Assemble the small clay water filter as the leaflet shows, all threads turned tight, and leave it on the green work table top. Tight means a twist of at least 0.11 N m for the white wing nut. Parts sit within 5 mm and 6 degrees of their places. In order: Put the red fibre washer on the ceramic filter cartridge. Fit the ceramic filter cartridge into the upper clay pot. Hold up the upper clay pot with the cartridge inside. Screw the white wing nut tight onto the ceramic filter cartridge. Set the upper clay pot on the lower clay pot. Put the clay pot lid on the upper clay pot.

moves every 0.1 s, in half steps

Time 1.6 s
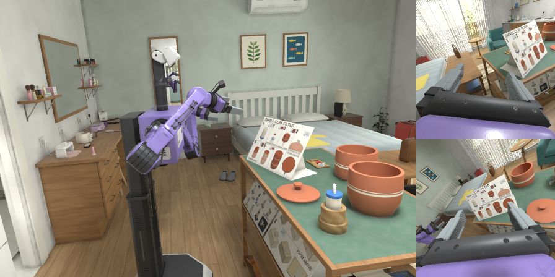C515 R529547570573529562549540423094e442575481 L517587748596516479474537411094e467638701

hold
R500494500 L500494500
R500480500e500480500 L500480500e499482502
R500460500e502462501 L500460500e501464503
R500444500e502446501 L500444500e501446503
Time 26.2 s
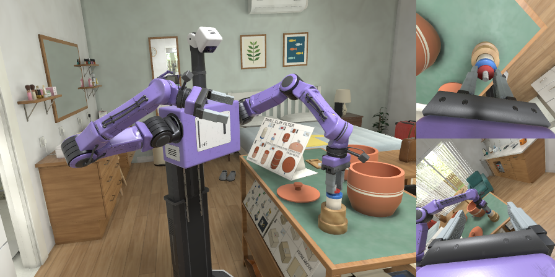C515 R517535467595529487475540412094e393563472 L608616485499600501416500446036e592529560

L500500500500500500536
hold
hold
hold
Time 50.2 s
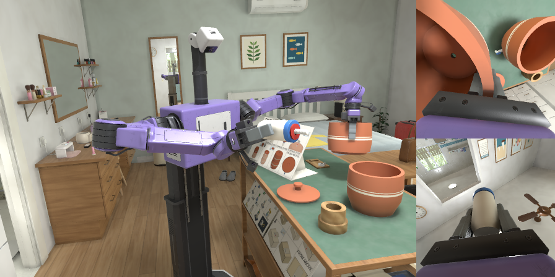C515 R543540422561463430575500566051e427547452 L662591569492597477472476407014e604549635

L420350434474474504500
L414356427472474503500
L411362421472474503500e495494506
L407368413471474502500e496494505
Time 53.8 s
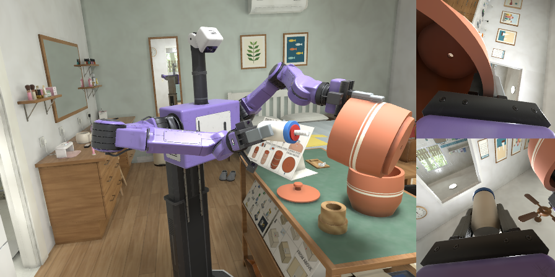C515 R543541421561463430575500566051e427546452 L613532435570514431510401490014e578516557

R518502539502490501500 L496488505
R540506568505484502500
R556510595507478503500 L497486507497500497500
R571514617508472506500
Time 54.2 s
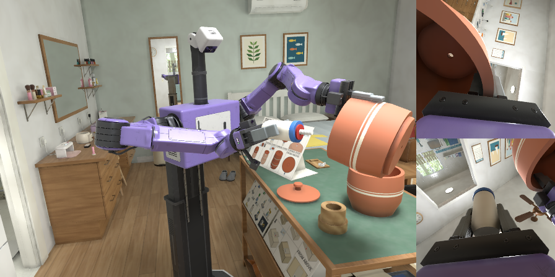C515 R549542430567466434570499571051e430545451 L613532435570514430510401490014e578516557

R578518629509470509500e568482491
R579522636509468510500
R580526639508470512500 L495490506
R581526632507474514500 L495488506497500497500
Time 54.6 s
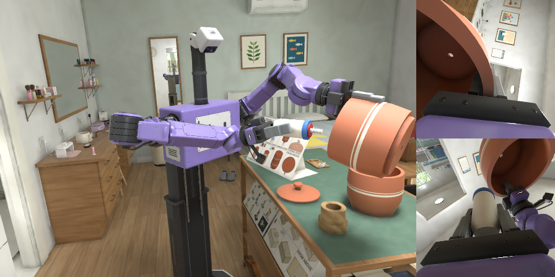C515 R561546448578472444558498581051e440542450 L613532434570514430510401491014e578516557

R583524618508482517500
R585518588510496517500e616470515
R588512557512510518500
R589508531512522516500
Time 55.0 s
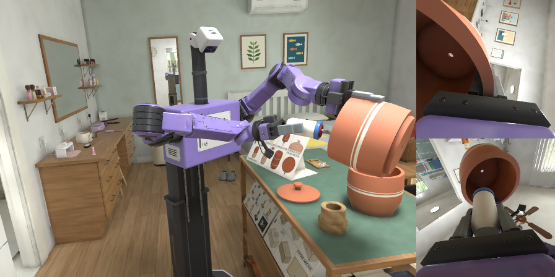C515 R575549461581482444557499583051e457537451 L613532435571513430510401491014e578516557

R586504514512526516500
R576502506510526513500
R562498504508524512500
R538496504
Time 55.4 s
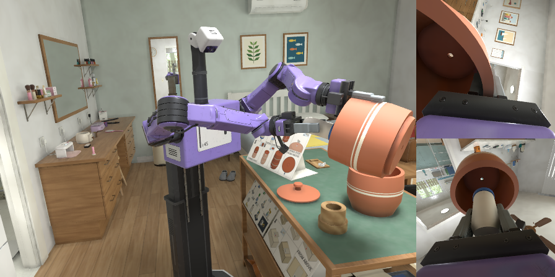C515 R587551461574491433567500574051e474534457 L613532435571513430510401491014e578516557

R518494504503510503500
hold
hold
hold
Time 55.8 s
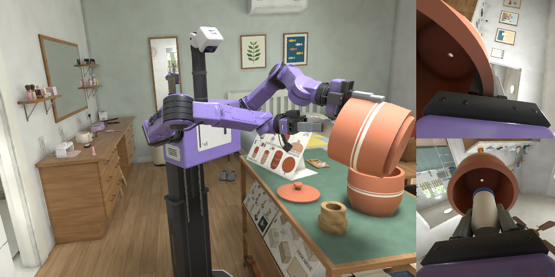C515 R589550461572493431569500572051e478533459 L613532435570513430510401491014e578516557

hold
hold
hold
R493494506
R490492507
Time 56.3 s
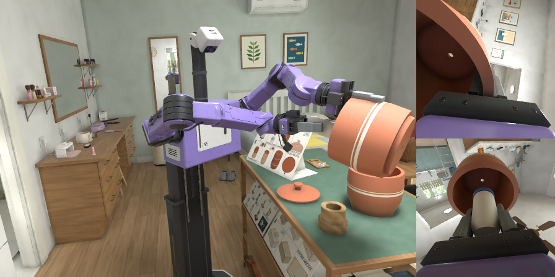C515 R589550461572493431569500572051e478533459 L613532435571513430510401491014e578516557

R490492509
hold
R494494508
hold
hold
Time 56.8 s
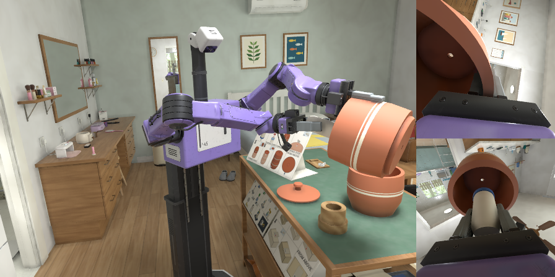C515 R588550461572493431569500572051e478532459 L613532435571513430510401491014e578516557

hold
R505498494 L489488510e506500505
R516502483 L484486517e507496510
R529504469499500497500 L477484523e504492515
R538502460497500497500 L476482524e501486518
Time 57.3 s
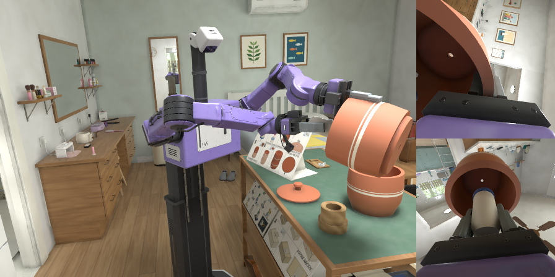C515 R590551459572493431569499572051e479534459 L612532436570514430510401490014e579515558

R542496455 L478480525
R544492456 L477482523
R539490461498500499500e519522502 L481484518
R534490467e519522502
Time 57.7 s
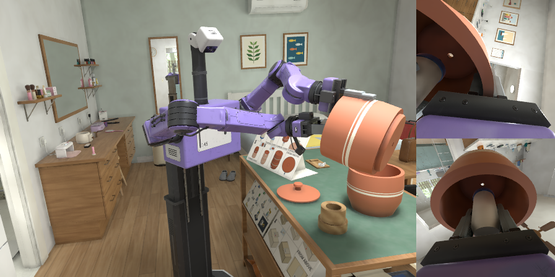C515 R598551452572491431569499572051e481537459 L609531438571514430510401491014e578513560

R527494473
R523496477
R513498486
L495488506
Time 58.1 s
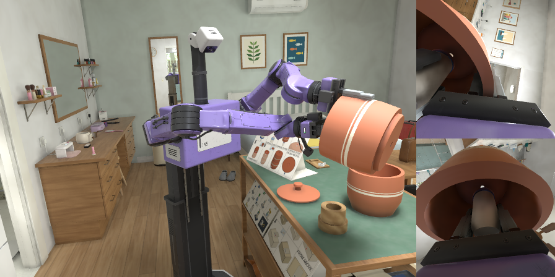C515 R602551447572492431569500572051e484540460 L609531439570513430510401491014e578513561

hold
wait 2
R496496505
hold
hold
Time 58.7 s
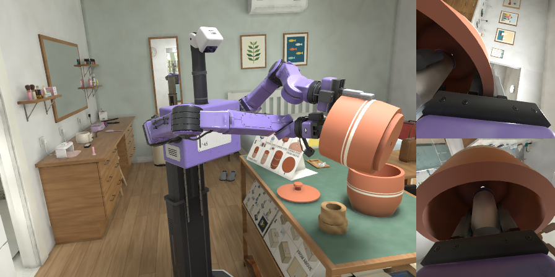C515 R602551447572491431569500572051e484540460 L609531439570513430510401491014e578513561

L495488506
L491484509
L491482511
hold
hold
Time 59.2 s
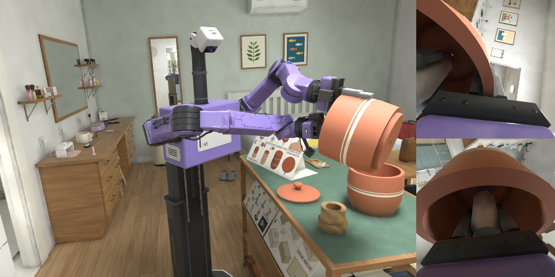C515 R602551447572491431569500572051e484540460 L608530439571513430510401491014e578512561

hold
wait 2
R499496502
R503496499
R506496496
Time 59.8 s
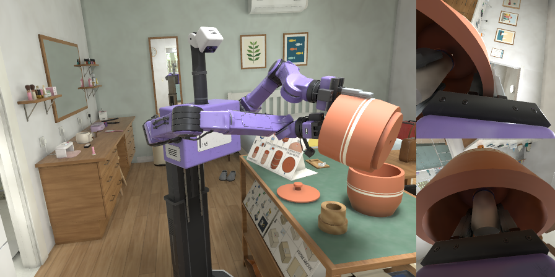C515 R603551447572491431569500572051e484540460 L608530439571513430510401491014e578512561

R507498494
R505498494
R507500494
R507500494
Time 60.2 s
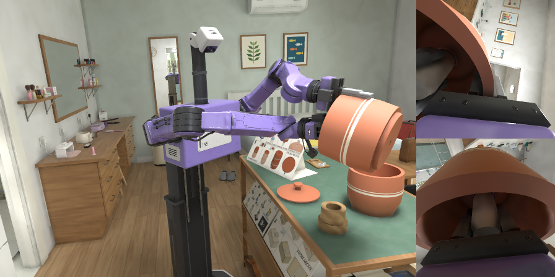C515 R605551445572491431569500572051e485541460 L608530439570513430510401491014e578512561

R507500494
R507500494
R507500494
R507500494
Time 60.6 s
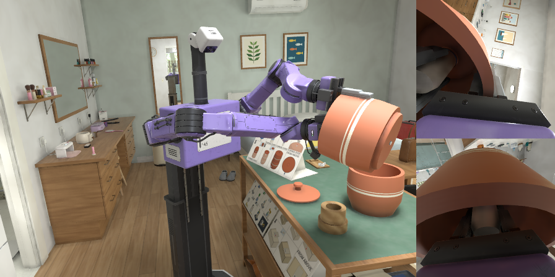C515 R606552443572491431569500572051e486542460 L608530440571514430510401490014e578512561

R507500494
R505500494
R507500494
R507500494
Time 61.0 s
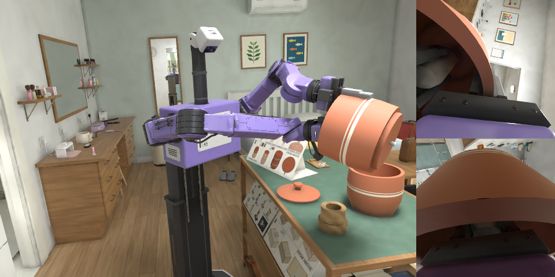C515 R608552442572491431569500572051e487543461 L608530440570514430510401490014e578512561

R507500494
R507498494
R504500495
R502498496
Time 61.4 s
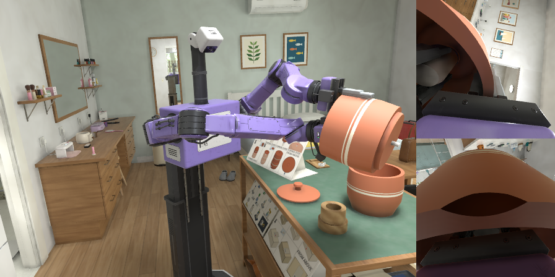C515 R609553440572491431569500572051e488544461 L609530439571512430509401492014e578513561

R493496506 L493490506499500497500
hold
hold
hold
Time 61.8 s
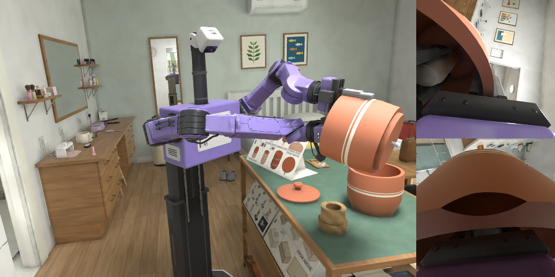C515 R609553441572491431569500572051e488543461 L609530439571512430509401491014e578513561

hold
hold
R496496505500500500521
hold
hold
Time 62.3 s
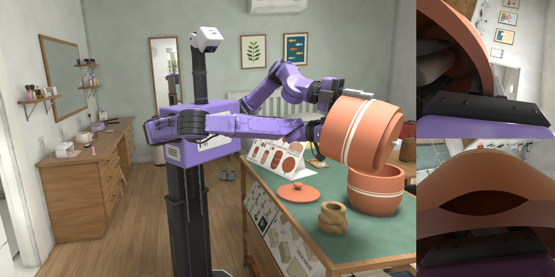C515 R609553441572491431569500572072e488543461 L609530439571513430509401491014e578513561

hold
L495488506
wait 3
R492496508
R478496519
R463498534
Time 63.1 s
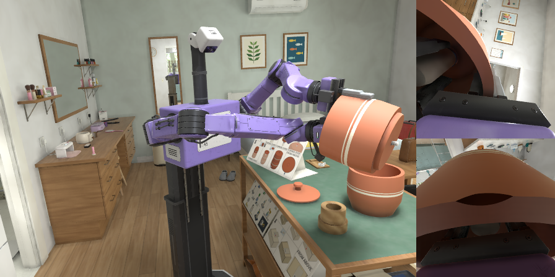C515 R608553441572492431569500572072e488543461 L609530439571512430509401491014e578513561

R443500554
R428504569e466474487
R417504579e464472488
R412508584
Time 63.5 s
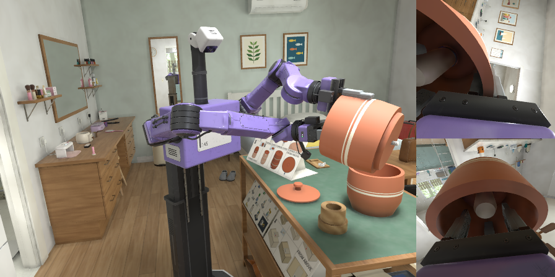C515 R599554450572492431569500572072e483539459 L609530439571512430509401491014e578513561

R410508580494500504500
R412512570490498509500
R420516547479494517500
R430520524470490524500e445478486
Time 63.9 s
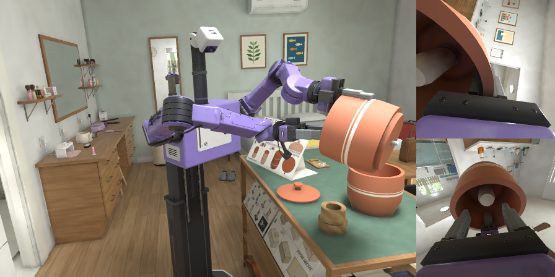C515 R587556460574491433567507574072e477534458 L609530439571512430509401491014e578513561

R442524503465488530500e440486482
R451526487461488533500
R456526480460486535500
R460530476460486535500
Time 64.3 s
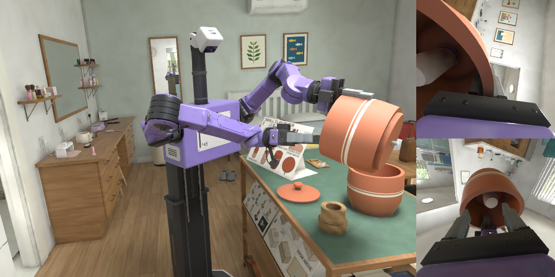C515 R580560457580492440559532574072e468532456 L609530439571512430509401491014e578513561

R459532475462486536500
R459536473463486538500 L495484506497502497500
R457540470465486539500e432498490 L489472504499512497500
R456546465465486539500e434500490 L485458500500522500500
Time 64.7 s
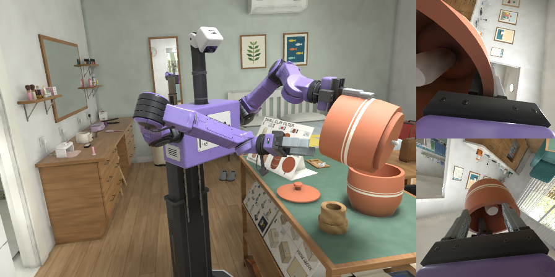C515 R575566453585497447545556569072e459530454 L609530439569513429508401491014e579513561

R455550464467486540500e435502493 L478446499502532501500
R454554462468488543500e438498496 L471438500502538501500
R450556460470488543500 L467436505501540498500
R447560457471488546500 L461436509501542498500
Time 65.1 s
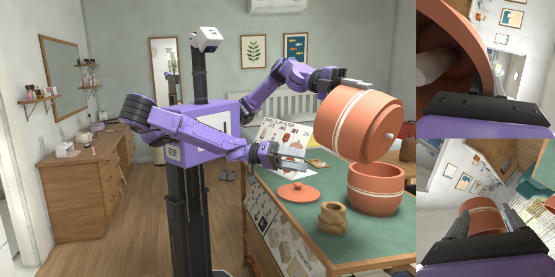C515 R569574446588507453526575561072e449531453 L605523438553516417508401486014e582511567

R442562452473488545500 L457440514501542498500
R440566447474488548500 L451446517502542501500e524496544
R436568443478488549500 L449448521502542501500
R430570440480488550500 L447450525500542500500
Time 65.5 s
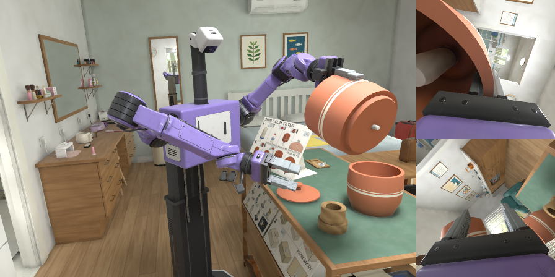C515 R560585438587523456503586551072e441529455 L599517440533520408506402481014e585510574

R425570438482490551500 L447452531500542500500
R420570438484490552500e471468522 L445456535501542498500
R414568433485490553500e480462526 L441458539501542498500
R408566431488490552500 L440458541501542498500
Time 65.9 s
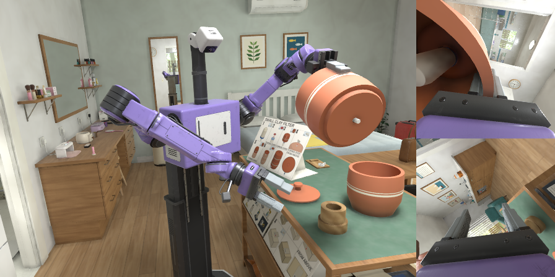C515 R549596428581541458477587543072e436525457 L591512444513523403501403477014e590511580

R400566429492490553500 L441462544498542499500
R394562429493490554500 L441466548500544500500
R388558428497492556500 L441468553500544500500
R379552428500492555500 L443468558500544500500
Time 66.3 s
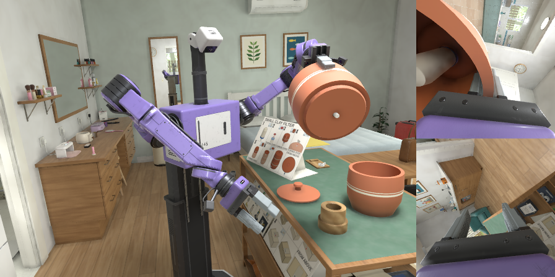C515 R534606417569561461452579538072e436518462 L583509451491526404496403474014e597518584

R372544430502492555500 L442470562500544500500
R364538431504492554500 L442472566501544498500
R363528434508492552500 L440476570501544498500
R366520442509494548500 L441478572501544498500
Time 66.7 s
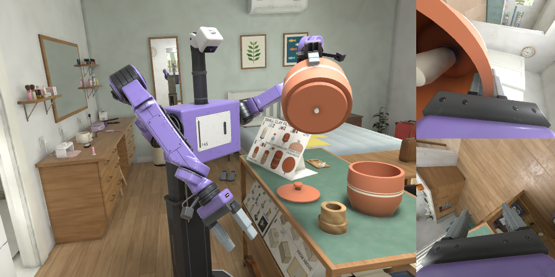C515 R515612407552578465431563537072e441511467 L576507460470529409489404473014e602525586

R381510453510496542500 L444480576501544498500
R394502464511496535500e524482515 L447480579501544498500
R393496465511496534500e519486511 L452480584501544498500
R384490466513496534500e514490508 L455482587501544498500e518534508
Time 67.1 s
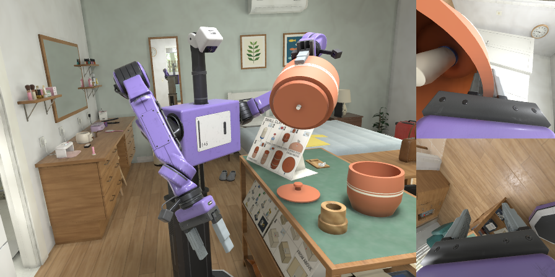C515 R499613400538588471420546538072e444508469 L569506471451531419482405474014e605529588

R367480465517494536500e506492507 L456484588501544498500e516532507
R353472467520494538500 L456486588502544496500e512528508
R345462468521494536500 L462488581501540498500e509520509
R341454473524494535500 L466488570501534498500
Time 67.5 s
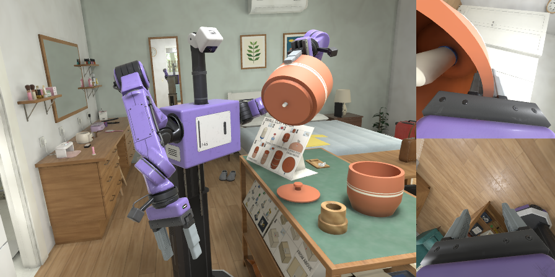C515 R478609395521596481412527539072e443508470 L564505483436534431475406477014e607533589

R344444477523494532500 L475490550500524500500
R346438482524496530500 L483490529
R355436486522496525500
R367438489521496522500
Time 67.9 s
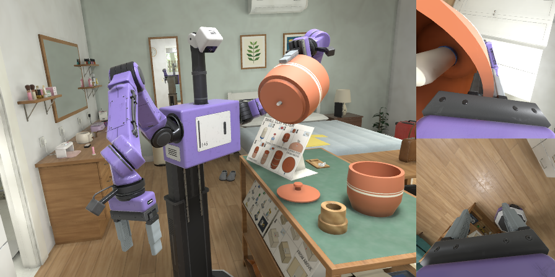C515 R456600392508599493408510539072e440508470 L563505487430534437474406479014e608535590

R390448491516496518500
R417460496513498515500
R448474499
hold
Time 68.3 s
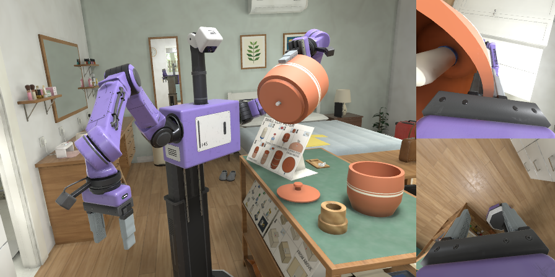C515 R444595391501600500408501538072e437509469 L562505487430534437474406479014e608535590

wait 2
L498492505
hold
L498492505500500500500
hold
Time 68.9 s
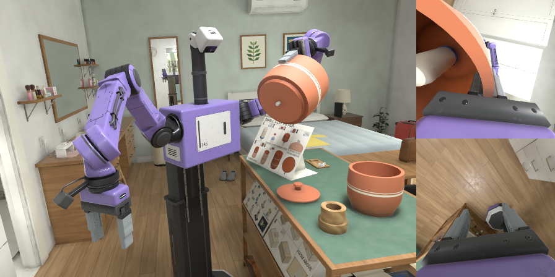C515 R443594390500600500408500538072e437510469 L562505487430534437474406478014e608535590

R499500502
hold
hold
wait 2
B500500501
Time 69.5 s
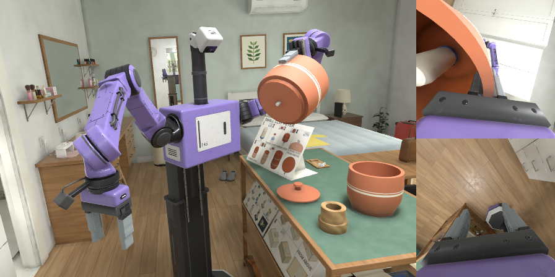C515 R444594390500600500408500538072e437510469 L562505487430534437474406478014e608535590

B500500505
B500500511
B500500518
B500500523
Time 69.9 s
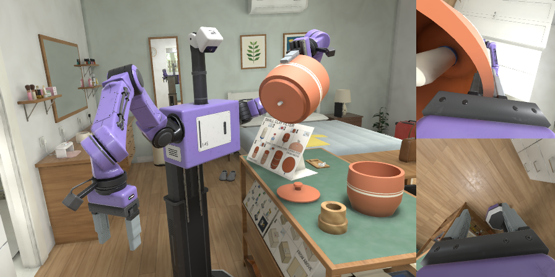C515 R449595389500600500406500535072e439510468 L565505489432534435475406477014e607535593

R501496503 B500500529
B500500534
R501498503 L499490508 B500500540
B500500544
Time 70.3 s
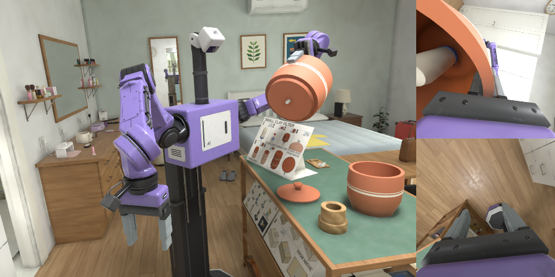C515 R468594386500600500403500526072e449510464 L573505498439534429477406475014e605535604

B500500550
B500500554
B500500559
R498498504 B500500564
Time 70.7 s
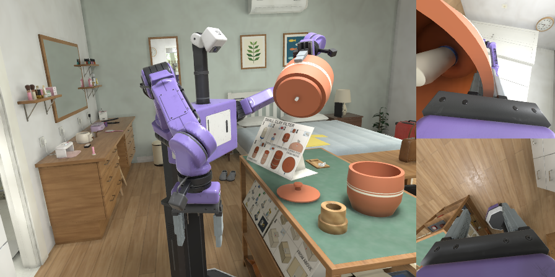C515 R496595386500600500401500511072e465510461 L583505512450534420481406472014e599535621

R499498502 L498492505 B500500568
B500500572
L497492507 B500500575
B500500580
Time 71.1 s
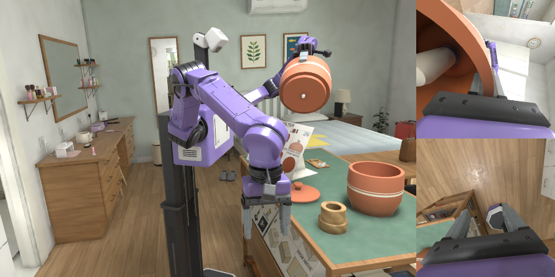C515 R534595393500600500400500491072e488510459 L593505534467534412487406469014e588535643

B500500582
R497496503500498500500 B500500585
B500500587
B500500590
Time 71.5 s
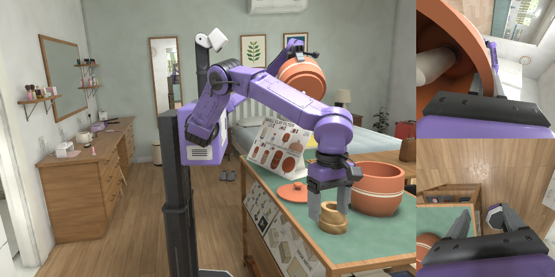C515 R575595410500600500406500467072e514510463 L600505561489534407495406466014e569535666

B500500592
B500500593
B500500594
B500500595
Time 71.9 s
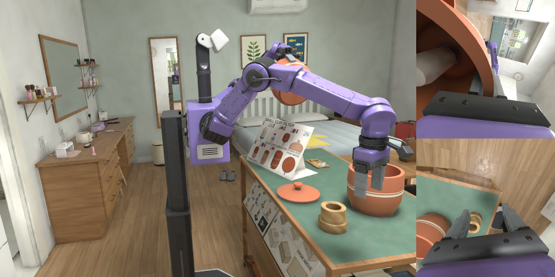C515 R613595439499600500417500444072e541510475 L599505591513534407504406466014e543535684

B500500596
B500500596
B500500595
B500500594
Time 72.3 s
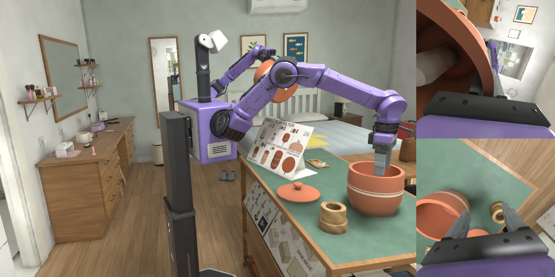C515 R644594477499600500435500424072e565510493 L590505621537534413512406468014e512535696

B500500593
B500500592
B500500590
B500500588
